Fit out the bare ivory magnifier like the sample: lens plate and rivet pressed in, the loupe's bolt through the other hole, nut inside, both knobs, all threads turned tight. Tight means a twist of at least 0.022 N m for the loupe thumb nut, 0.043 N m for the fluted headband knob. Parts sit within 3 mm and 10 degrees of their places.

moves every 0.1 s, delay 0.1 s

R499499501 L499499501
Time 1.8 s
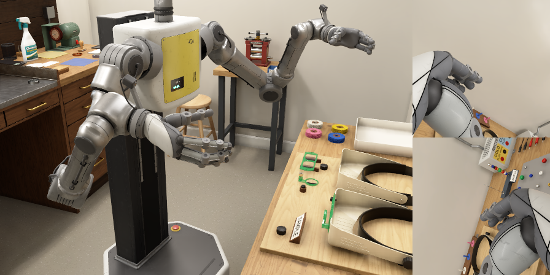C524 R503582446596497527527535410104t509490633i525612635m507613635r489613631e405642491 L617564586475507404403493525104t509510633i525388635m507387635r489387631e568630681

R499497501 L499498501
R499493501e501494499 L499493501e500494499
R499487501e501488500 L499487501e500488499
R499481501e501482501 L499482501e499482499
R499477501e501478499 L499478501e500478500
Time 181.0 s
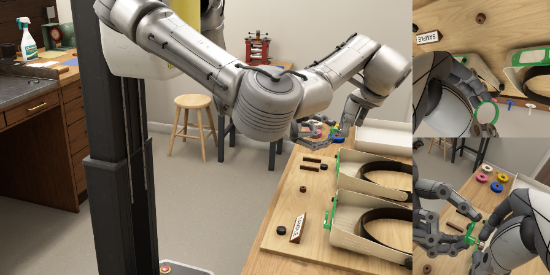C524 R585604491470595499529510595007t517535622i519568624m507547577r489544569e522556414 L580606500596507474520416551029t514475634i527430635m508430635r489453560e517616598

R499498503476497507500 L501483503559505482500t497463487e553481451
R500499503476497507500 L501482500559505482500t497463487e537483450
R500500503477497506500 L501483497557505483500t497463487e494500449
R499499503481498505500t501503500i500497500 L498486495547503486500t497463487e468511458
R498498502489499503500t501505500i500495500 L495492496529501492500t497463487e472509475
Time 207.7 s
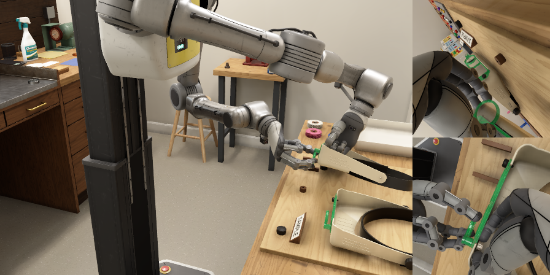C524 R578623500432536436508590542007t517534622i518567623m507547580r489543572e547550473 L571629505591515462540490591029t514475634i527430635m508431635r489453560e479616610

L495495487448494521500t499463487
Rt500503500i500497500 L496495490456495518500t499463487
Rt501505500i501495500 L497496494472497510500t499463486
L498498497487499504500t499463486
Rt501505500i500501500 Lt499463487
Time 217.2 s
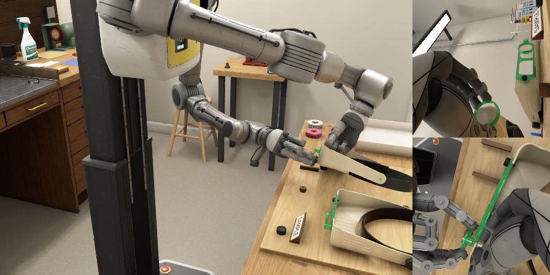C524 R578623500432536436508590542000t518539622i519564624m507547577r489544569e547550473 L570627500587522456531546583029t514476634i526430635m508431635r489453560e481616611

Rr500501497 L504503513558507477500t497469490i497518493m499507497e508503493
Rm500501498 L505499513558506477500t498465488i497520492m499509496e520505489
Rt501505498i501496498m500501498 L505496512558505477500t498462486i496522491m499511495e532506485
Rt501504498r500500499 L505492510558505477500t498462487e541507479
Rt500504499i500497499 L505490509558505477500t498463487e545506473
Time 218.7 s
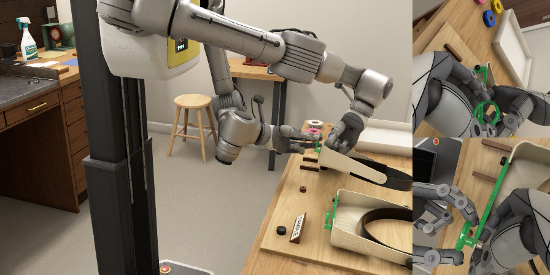C524 R578622500433536436508590543003t518538623i518566624m507548573r489544564e547550473 L575616509596500473479437425029t514476634i525430635m507430635r489453560e516617582

Ri499503500 L500512505445495522500t498463487e472505519
Rt499496500i499503500 L499512503443494523500t498463487e480502528
L498513500443494523500t498463487e492498538
L497513498443494523500t498463487e485497543
Ri500501500 L496512495443495523500t498463487e471497540
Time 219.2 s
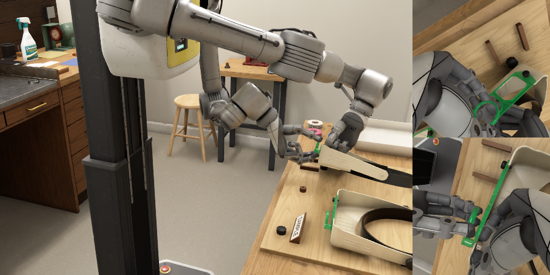C524 R578623500432536436508590542007t517535622i518569624m507548573r489544564e547550473 L575624510596514477517402511029t514476634i525430635m508430635r489453560e505619594

L494510492443495523500t498463487e460497534
L493507490442494522500t498463486
L493505488442494522500t498463486
Rt500501500 L493503487442495522500t498463487
L494500487443495522500t498463487
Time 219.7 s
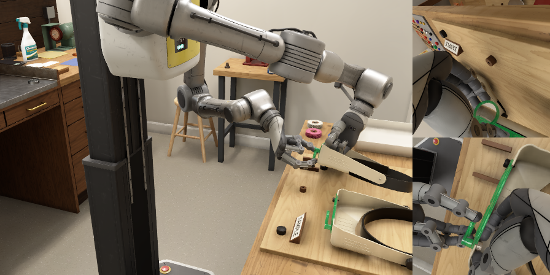C524 R578622500433536436508590542009t517534623i518570624m507548573r489544564e547550473 L572628505591525467540471587029t514476634i525430635m508430635r489453560e486617609

Ri500499500 L495497488443495522500t498463487m499512495
Rt500502500i500498500m500499507r500499507 L495495488444495522500t497463487
Rt501505500i501495500 L497496493460496515500t497463487
Rt501505500i501494500 L498498496479498508500t497463487
Rt501505500i501494500 Lt497463487e507501501
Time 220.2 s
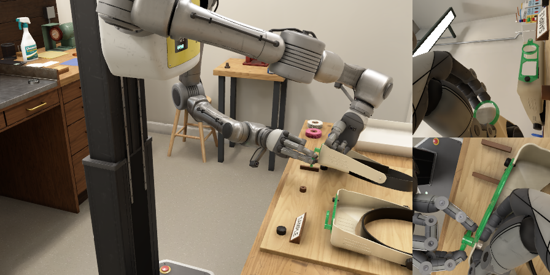C524 R578623501433536436508590542003t518538623i518567624m507547580r489543571e547550473 L570627500586521454526560576029t514476634i525430635m507431635r489453560e481616611

Rt500501500i500494500 Lt497463487
Rt500502499i500497498 Lt497465488i498521492m499511496
Rt501506498i501495497m500500498r500500498 L499499499500500500500t496469490i498520493m500509497
Rm500500496r500500497 Lt495474493i498517494m500506498
Rt501505498i501497498r500500497 Lt495474492
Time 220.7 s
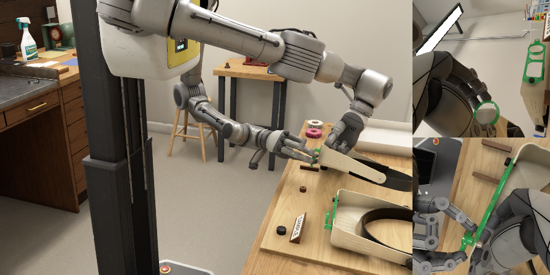C524 R578623500433536436508590542000t518539623i519564624m507547579r489543570e547550473 L570626500586520453525563573029t514476634i527430635m507430635r489453560e482616612

Rt500503499m500500497r500500497 Lt496470490i497518493m499508497
Rm500500497r500501497 Lt496466489i496520493m499510497
Ri500497499 Lt497463487i496522492m499512495
Lt497463487
Lt496470491i497518493m500508497
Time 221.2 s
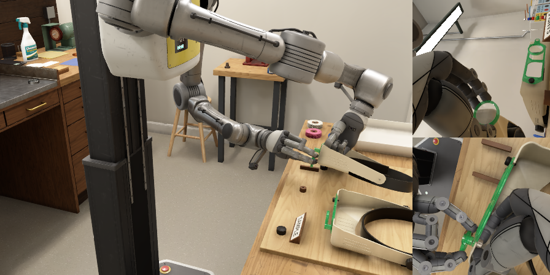C524 R578623500433536436508590542000t518539623i519564624m507547574r489544565e547550473 L570626500586520453525563573029t514476634i527430635m507431635r489453560e482616611

Lt496470491
Lt497466489i496520493m500509497
Lt498462487i496521492m500511496
Rt500501500i500499500 Lt498462487
Rt500499500i500501500 Lt497462487
Lt497462487
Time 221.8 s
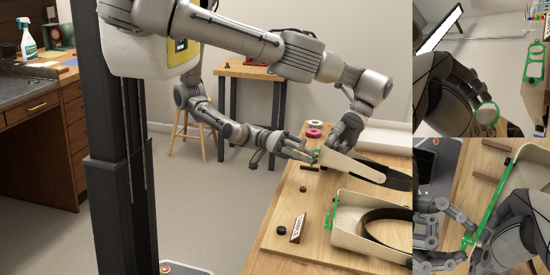C524 R578623500433536436508590542000t518539623i518564624m507547574r489544565e547550473 L570626500586520453525563573029t514476634i527431635m507431635r489453560e482616611

Rt500499500i500501500 Lt498463487
Ri500501500 Lt497464488
Rt500498500i500503500 Lt495472492i496517494m499507498
Rt500497499i500504499 Lt495474492i496516494m499506498
Lt495474492
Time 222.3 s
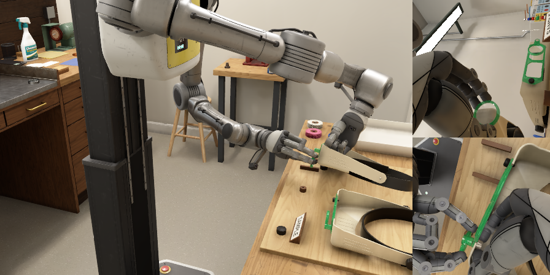C524 R578623501433536436508590542004t517537623i518567624m507547574r489544565e547550473 L570626500586520453525563573029t514476634i526430635m507430635r489453560e482616611

Rt499497500i499502500 Lt495474493
Lt495474493i498517494
R501498501 Lt495474493
R503497502t499495500i500502500m500500501r500500501 Lt495474493
R506493504502500499500t499494500i500503500m500500504r500499503 Lt495473493
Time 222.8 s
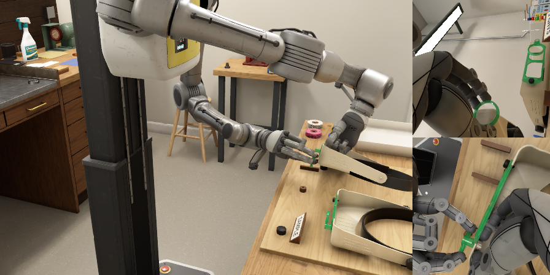C524 R579622501432536436508590543009t517534622i518570624m507547574r489544565e547550474 L570626500586520453525563573030t514476634i526430635m507430635r489453560e482616611

R507488505504500498500t500497500i500502500m500500505r500499504 Lt495473492
R506482505509500494500i500499500r500499504 Lt495473492
R503476503514499489500t500501500i500499500m500500502 Lt495474492
R500478496517499481500i500499500 Lt495474492
R496484491517500474500m500500501r500500501e489484420 Lt495474493
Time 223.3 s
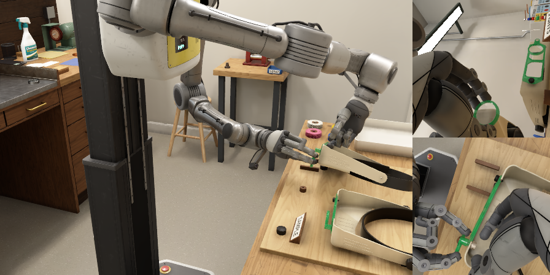C524 R583615504439553441517581555013t516530622i518571624m507546579r490543571e548545466 L570626500586520453525563573030t514476634i526430635m507430635r489453560e482616611

R492490487517501468500e478490415 Lt495474493
R490495484517501462500e466503415 Lt495474493
R488500483517500463500 Lt495474492
R488505485513500472500 Lt495474492
R491509487508500482500 Lt495474493
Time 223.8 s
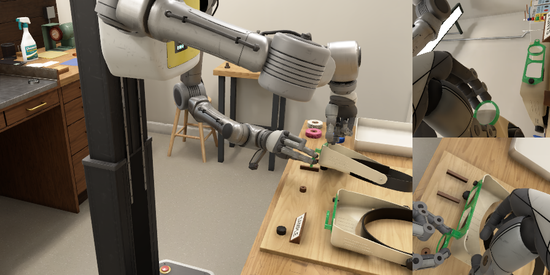C524 R581614498484591463554540574012t516530622i518571624m507546580r489543571e535543425 L570626499586520453525563573030t514476634i526430635m507430635r489453560e482616612

R494512491504500492500 Lt495474493
R496512493 Lt495474493
R498510496 Lt495474492
R498508497t500503500i500497500 Lt495474492
Rt501505500i501495500 Lt495474493
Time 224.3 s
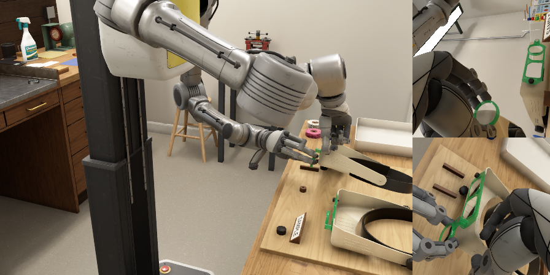C524 R580620494494594467558530576012t516530622i518571624m507546580r489543571e526550415 L570626499586520453525563573030t514476634i526430635m507430635r489453560e482616611

Rt501505500i501495500 Lt495474493
R499499500t501505500i501495500 Lt495474493m500507497
Rt501505500i500495500 Lt495474493
Rt501505500i500495500 Lt495474493
Rt501505500i500495500 Lt495473493
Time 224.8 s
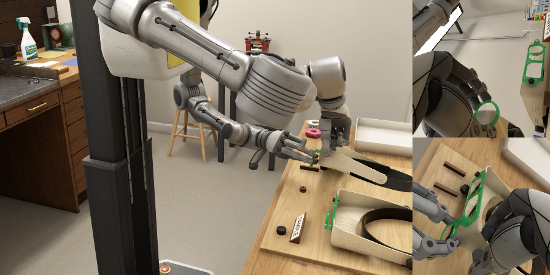C524 R580620493494594467558530576000t518538622i519563624m507546580r489543571e525551415 L570626499586520453525563573030t514476634i526430635m507431635r489453560e482616611

Rt501505500i501495500 Lt495473493
Rt501505500i501497500 Lt495473492
Rt500502499i500497498 Lt495473492
Rt501510495i502488493m500501499r500501498 Lt495473492
Rt502521489i504478485m500500497r500500497 Lt495473492
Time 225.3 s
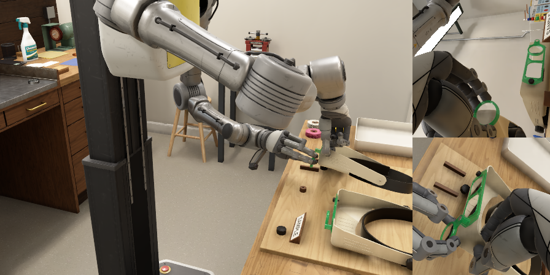C524 R580620493494594467558530576000t519544622i519559624m507546580r489543571e525551415 L570626499586520453525563573030t514476634i526430635m507430635r489453560e482616611

Rt503527485i506474481m500500496r500500497 Lt495474493
Rt503526485r500500497 Lt495474493
Rt503527485i505474481m500500497r500500497 Lt495474493
Rt503527485i506474481m500500497r500500497 Lt495473492
Rt503527485m500500497r500500497 Lt495473492
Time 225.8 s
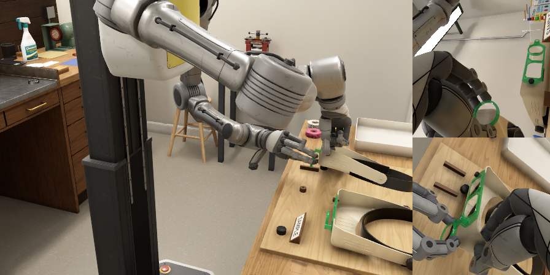C524 R580620493494594467558530575000t519545621i520558623m507547574r490543566e526551415 L570626499586520453525563573030t514476634i526430635m507430635r489453560e482616611

R500499501t503527485m500500497r500501497 Lt495474492
Rt503527485m500500497r500501497 Lt495474493
Rt503527485m500500497 Lt495474493
Rt503527484m500501497r500501498 Lt495473493
Rt503527484 Lt495473492
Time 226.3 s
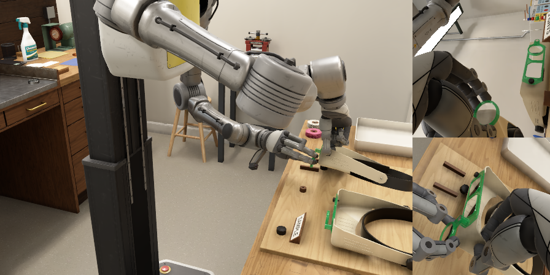C524 R580620494494594467558530575000t519545622i520558623m507547569r489545562e526551415 L570626499586520453525563573030t514476634i526430635m507430635r489453560e482616611

Rt503527484m500501499r499502499 L499500500501500499500t496473492
Rt503527484 L500502503514501493500t496473492
Rt503527484 L501504506530503485500t496473492
Rt503527484 L502504508539504481500t496472491i496518493r500500501
Rt503527484 L503504509540504480500t497474492i497516494
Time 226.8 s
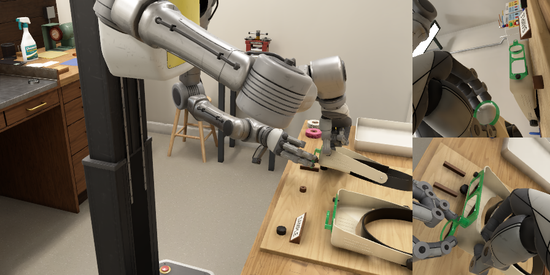C524 R580620493494594467558530575000t519545622i520558623m507548568r489547560e526551415 L570628501588521456535536587029t514476634i526430635m507430635r489453560e481616612

Rt503527484 L502502507528503486500t498489498i499507498m500503499r499500500
Rt503527484 L501500504512501494500t500500501i501500500m500499500r500500499
Rt503527484 Lt500501500
Rt503527484 Li500499500m500499500
Rt503527484 Lt500500499i500499500m500499500
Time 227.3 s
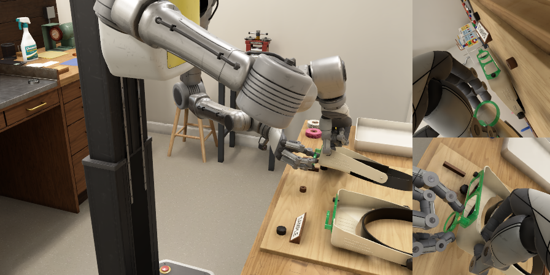C524 R580620494494594467558530575000t519545622i520558623m507548568r489547560e526551415 L572629503590520460541501591033t514479634i527429635m507429635r489453559e482616613

Rt503527484 Lt500501500i500498500m500498500
Rt503527484 Lt499505500i500493500m500494500r500501502
Rt503527484 Lt499503500i499492500m500492500r500503506
Rt503527484 Lt500501500i499495500r500503507
Rt503527484 Lt500497500r500502507
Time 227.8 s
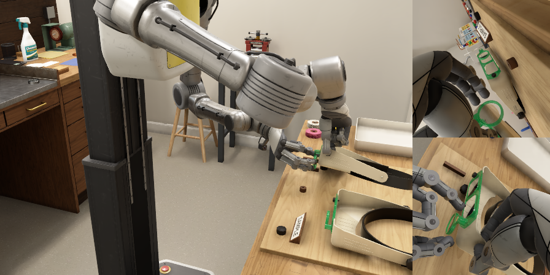C524 R580620494494594467558530575000t519545622i520558623m507548568r489547560e526551415 L571629503590520460540501591044t513482634i526421635m507422635r489456564e482616613

Rt503527484 Lr500500506
Rt503527484 Lt500497500
Rt503527484 L499501501496502496500
Rt503527484 L499503503491504492500r500500501
Rt503527484 L499503504492503493500
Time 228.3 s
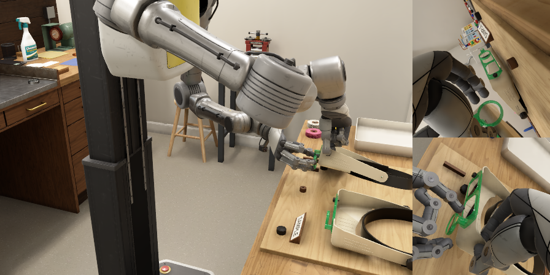C524 R580620493494594467558530575000t519545622i520558623m507548568r489547560e526551415 L571629503589515458542503591042t514478634i526420635m507420635r489456571e483615614

Rt503527484
Rt503527484 L499500501
Rt503527484
Rt503527484
Rt503527484
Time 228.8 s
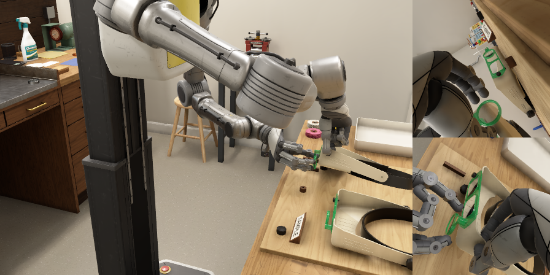C524 R580620494494594467558530575000t519545622i520558623m507548568r489547560e526551415 L571630504589509456544506590042t514478634i526420635m507420635r489457571e485614617

Rt503527484
Rt503527484 L499499501
Rt503527484
Rt503527484 L499499501
Rt503527484
Rt503527484
Rt503527484 L499500500499499498500
Rt503528484 L500502499498498494500
Rt503528484 L500503498497496490500
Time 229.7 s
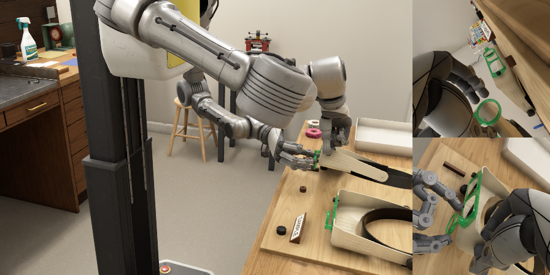C524 R580620494494594467558530575000t519545622i520558623m507548568r489547560e526551415 L572630504590507456543506590042t514478634i526420635m507420635r489457571e485614617

Rt503527484i506474481 L501504498497495489500
Rt503527484 L501504497498496490500
Rt503527484 L500502498499498494500
Rt503527484
Rt503528484
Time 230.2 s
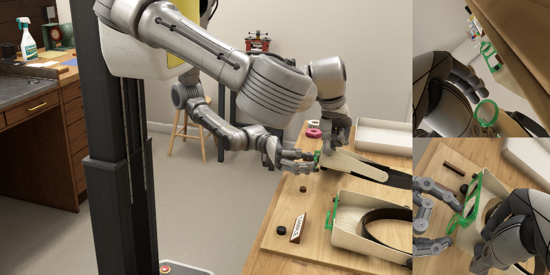C524 R580620493494594467558530575000t519545622i520558623m507548568r489547560e526551415 L572631504592492462539503592042t514478634i526420635m507420635r489457571e480616611

Rt503528484 Lt500498500i500502500m500503500
Rt503528484 Lt501496500i500504500m500505500
Rt503527484 Li500504500m500505500
Rt503527484 Lt501496500i500504500m500505500
Rt503527483 Lt501496500i500504500m500505500
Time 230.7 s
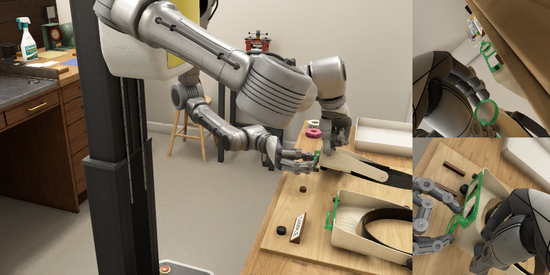C524 R580620493494594467558530575000t519545622i520558623m507548568r489547560e526551415 L572631504592492462539503592035t514476634i526424635m507425635r489457571e480616611

Rt503527483 Lt500501500i500504500m500502500
Rt503527483 Lt501488498i499505499m500506498r500500499
Rt503527484 Lt503470491i498512496m499513494r500500497
Rt503528484 Lt505456482i497519494m499520491
Rt503528484 Lt505457482i497520494m499520491r500500497
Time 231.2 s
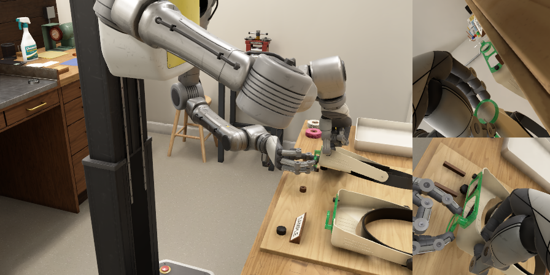C524 R580620494494594467558530575000t519545622i520558623m507548568r489547560e526551415 L572631504592492462539503592030t515473634i526427635m507428635r489457569e480616611

Rt503527483 Lt505457482i497522493m499522491r500500497
Rt503527483 Lt505458482i497523492r500500497
Rt503527483 Lt505458481m499522490r500500497
Rt503528484 Lt505458481r500499497
Rt503528484 Lt505458481r500499497
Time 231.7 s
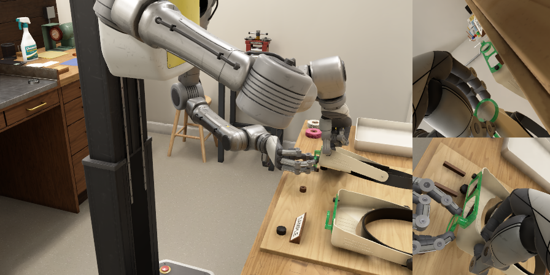C524 R580620493494594467558530575000t519545622i520558623m507548568r489547560e526551415 L572631504592492462539503592028t515472634i526426635m506428635r489456564e480616611

Rt503528483 Lt504458482r500499497
Rt503527483 Lt504459482r500499498
Rt501517491i503483490 L499499501500500502500t504458482
Rt500503499i500497499 L498498502502502505500t504458482r500498499
Rt500499500i499500500 L498496502504503507500t504458482
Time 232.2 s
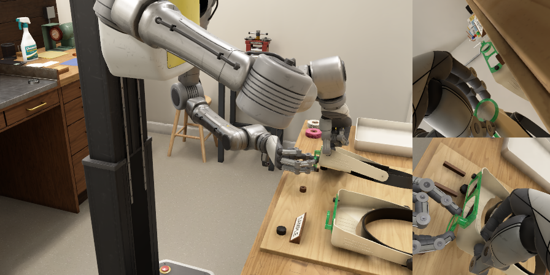C524 R580620494494594467558530575000t519545621i520558624m507548568r489547560e526551415 L572631504592494461539504592028t515472634i526426635m506428635r489455561e480616611

Ri500501500 L498496503504504508500t504458482
R499497501t500499500 L498496503503503508500t504459482
R499493502t500499500i500501499 L498496502502502505500t504459482
R500488504t499496500i499503499 L499496500t504458482
R501485508499500501500t499492500i499508499m500499505r500498504 Lt504458482
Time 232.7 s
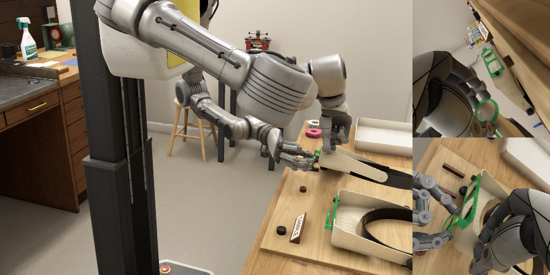C524 R580619494494594467558530576000t518543622i519561624m507548568r489547560e526551415 L571630505590507457543503590028t515472634i526426635m506428635r489453560e484615617

R504486511497501507500t500498500i500502500m500499506r500499505 Lt503459482
R508490514491502519500t500497500i500502500m500500507r500499506 Lt503459482
R510494516486503530500t500497500i500501500m500500506r501499506 Lt503459482
R510498517484503536500m500500502 Lt503459482
R509501515483503537500m499500502r500499503 Lt503459482
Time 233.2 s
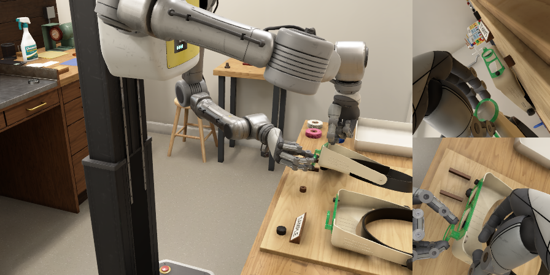C524 R583614499465582455547556568005t517536622i519566623m507547577r489544569e538542429 L571630504590507457543503590028t515472634i526426635m506428635r489453560e484615616

R505506511483503532500m499500502r500499502 Lt503459482
R501512507483503526500 Lt503459482
R498517502484502519500m500500502 Lt503459482
R495519498486501511500 Lt503459482m500521491
R493517496489500505500 Lt503459482i496523492
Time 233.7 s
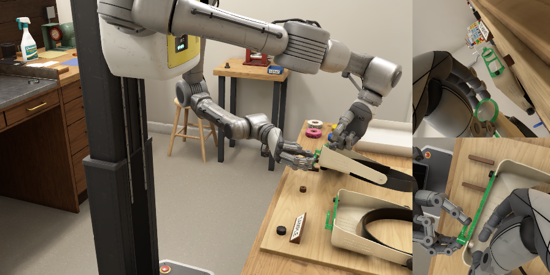C524 R584618503431541441514588545006t517535622i519567623m506547579r489543571e549544471 L572630505590507457543503590028t515472634i526426635m506428635r489453560e484615617

R492511494493499501500 Lt503459482
R493506495 Lt502459482
R495502496 Lt502459482
Lt502459482
Lt502459482
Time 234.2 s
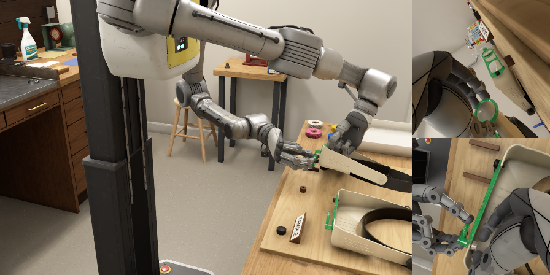C524 R581622501430534437512592537006t517535622i519567623m507547580r489543571e547549478 L572630504590507457543503590028t515472634i525426635m506428635r489453560e484615616

Lt502459482
Lt502459482
Lt502459482
R498499498 Lt502459482
R496500497502501501500 Lt501459482
R494502495503502502500 Lt501459482
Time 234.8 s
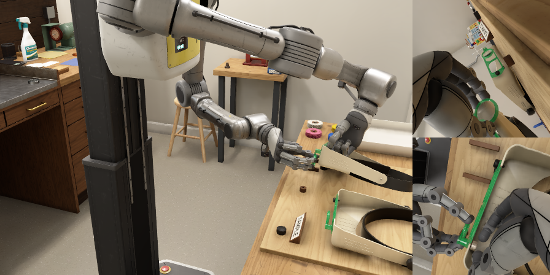C524 R581622501430535437512592537006t517535622i519567623m507547580r489543571e547549478 L572630505590507457543503590028t515472634i525426635m506428635r489453560e484615617

R493502495502502501500 Lt501459482
R493501497 Lt501459482
R494500499 Lt501459482
Lt501459482
Lt501459482
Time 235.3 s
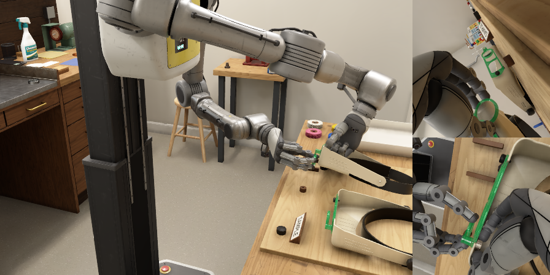C524 R579623500428535440511591540006t517535622i519567623m507547580r489543571e547550474 L572630504590507457543503590028t515472634i525426635m506428635r489453560e484615617

Ri500499500 Lt501459482
Rt501504500i500496500 Lt500459482
Lt500459482
Ri500495500 Lt500459482
Rt500499500i500499500 Lt500459482
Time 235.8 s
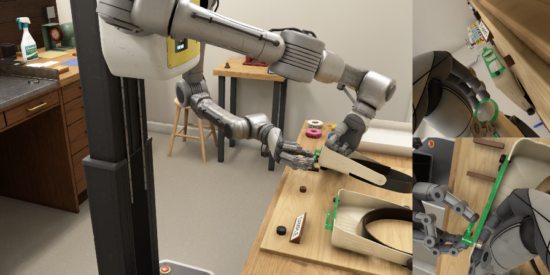C524 R579623500428535440511591539002t518538622i519565624m507547580r489543571e547550473 L572630505590507457543503590028t515472634i525426635m506428635r489453560e484615617

Rt500502499i500497498r500500499 Lt500459482
Rt500504499i501495497m500500497r500500497 Lt500459482
Rt500504499 Lt500459482
Rt500504499m500500496r500500497 Lt500459482
Rt500504499m500500497r500500497 Lt499459482
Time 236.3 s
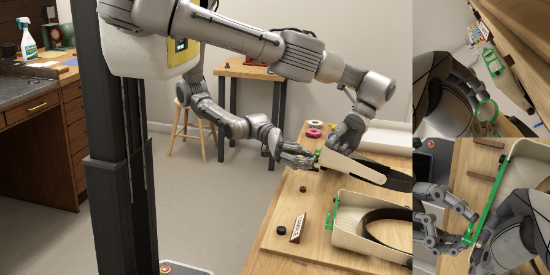C524 R579623500428535440511591539001t518538622i519563623m507547577r489543568e547550473 L572630505590507457543503590028t515472634i525426635m506428635r489453560e484615617

Rt500504499m500500497r500500497 Lt499459482
Rm500500497r500500497 Lt499459482
Rt500503499m500500497r500501497 Lt499459482
R498498499 Lt499459482
R497498499m500501498r500501499 Lt499459482
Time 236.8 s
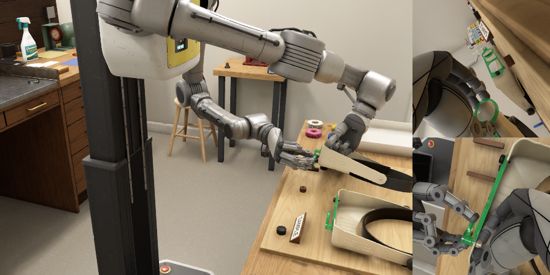C524 R579623500428535440511591539001t518538622i519563623m507547572r489544563e547550473 L572630505590507457543503590028t515472634i525426635m506428635r489453560e484615617

Rm500501498r500502499 Lt499459482
R498499499 Lt498459482
Lt498459482
Lt498459482
Rt500502499i500498499 Lt498459482
Rt500501500i500499500 Lt498459482
Rt500499500i500501500 Lt498459482
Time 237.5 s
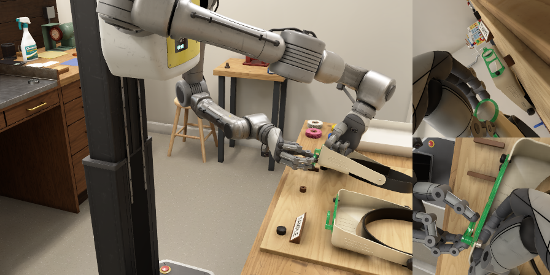C524 R578623500428535440511591539001t518539621i519564623m507548570r489546562e547550473 L571630505590507457543503590028t515472634i525426635m506428635r489453560e484615617

Lt498459482
Rt500498500i500501500 Lt498459482
Lt497459482
L499499500500501501500t497459482
L499498500499502504500t497459482
Rt500499500i500500499 L498497498492502508500t497459482
